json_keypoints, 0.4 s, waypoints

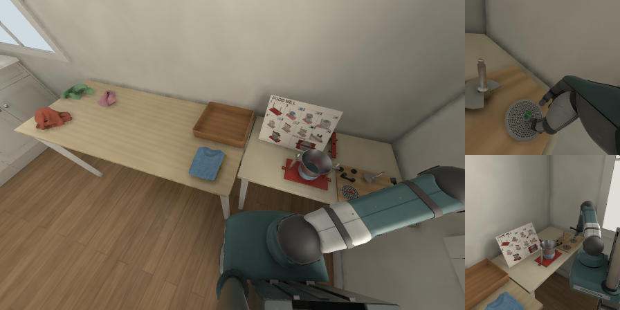R 289 -638 66, 27 0 -96, -5 -100 -1, 21, tips 15 21 124, 15 69 126, 7 44 74. Base. Head 2 56. Camera 11 174 863, 55 2 -83, 3 -100 0
{"arm": {"points": [256.4, -637.0, 181.8, 289.9, -617.1, 66.5, 288.0, -658.1, 66.1], "thumb": [15.0, 20.6, 124.4], "index": [15.2, 69.5, 125.5], "middle": [6.6, 43.6, 74.0]}, "base": [0.0, 0.0, 0.000], "head": [0.029, 0.984]}

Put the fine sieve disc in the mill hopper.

{"arm": {"points": [257.1, -636.9, 180.8, 290.9, -621.0, 65.5, 289.3, -655.2, 65.3], "thumb": [15.1, 24.8, 124.5], "index": [15.4, 68.4, 125.5], "middle": [5.6, 43.7, 74.3]}, "head": [0.027, 0.984]}
